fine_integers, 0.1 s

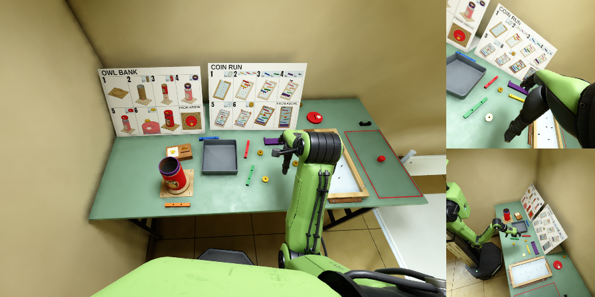R 464 -162 201, 0 0 -100, 100 -3 0, 96, tips 16 -12 123, 24 106 124, 6 106 126, -10 40 66. Base. Camera 120 6 722, 56 5 -83, 9 -100 0
46397,-16214,20119,22494,21901,-33,9600,1550,-1243,12291,2405,10554,12438,613,10587,12554,-991,4044,6561,0,0,0

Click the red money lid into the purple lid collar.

46485,-16207,20083,22463,21953,-33,9600,1543,-1246,12336,2399,10554,12456,606,10689,12539,-989,3968,6519,1666,4,-12
